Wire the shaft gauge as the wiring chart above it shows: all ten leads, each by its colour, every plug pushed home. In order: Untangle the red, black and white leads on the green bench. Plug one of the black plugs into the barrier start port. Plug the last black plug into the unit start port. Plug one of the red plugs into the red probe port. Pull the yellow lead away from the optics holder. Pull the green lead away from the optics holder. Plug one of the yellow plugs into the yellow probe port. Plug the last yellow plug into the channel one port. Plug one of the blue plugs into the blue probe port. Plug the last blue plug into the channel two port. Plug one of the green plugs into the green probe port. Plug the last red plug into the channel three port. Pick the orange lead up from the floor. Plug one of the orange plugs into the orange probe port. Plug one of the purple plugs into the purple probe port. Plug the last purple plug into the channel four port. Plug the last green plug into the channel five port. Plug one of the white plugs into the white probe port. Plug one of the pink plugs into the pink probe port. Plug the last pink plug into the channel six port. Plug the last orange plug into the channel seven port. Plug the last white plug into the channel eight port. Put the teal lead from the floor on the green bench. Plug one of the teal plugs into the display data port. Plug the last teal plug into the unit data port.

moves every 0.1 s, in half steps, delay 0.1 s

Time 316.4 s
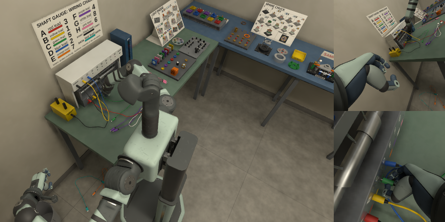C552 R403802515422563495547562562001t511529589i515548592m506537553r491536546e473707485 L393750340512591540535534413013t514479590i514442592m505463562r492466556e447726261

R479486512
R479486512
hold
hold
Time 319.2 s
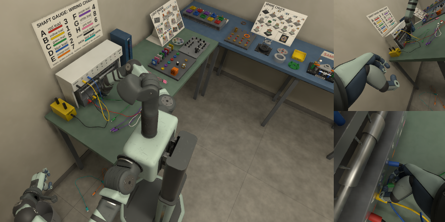C552 R402801515421562495545562564014t514521591i514559592m506537563r492533556e474706486 L392750340512591540535534413013t514479590i514442592m505463562r492466556e448727261

R518504489502496502500
R517502487501496504500i500499499
R516502489501496504500
R516502491
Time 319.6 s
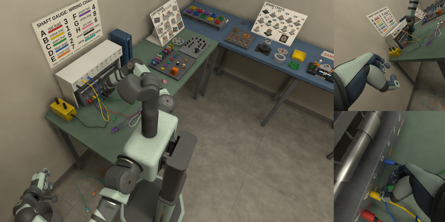C552 R405802513420560494542563566013t514521591i514557591m506537563r492533556e476705487 L392750340512591540535534413013t514479590i514442592m505463562r492466556e448727261

R514502492500498500500
hold
hold
hold
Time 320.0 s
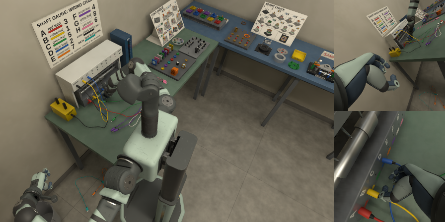C552 R406802512420560493541562567013t514521591i515557591m506537563r492533556e477705488 L392750340512591540535534413013t514479590i514442592m505463562r492466556e448727261

Rt500501500i500499500
Rt500504500i500496501
Rt500504500i500496501
Rt500504500i500495500
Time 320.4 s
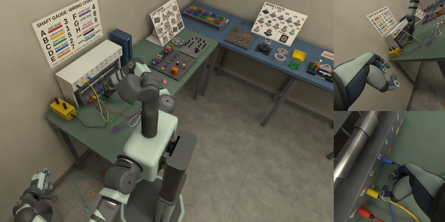C552 R406802512420560493541562567009t514524591i515554592m506537563r492533556e477705488 L392750340512591540535534413013t514479590i514442592m505463562r492466556e448727261

Ri500494500
Rt500502500i501495500
Rt500502500i501495500
Rt500503500i501495500
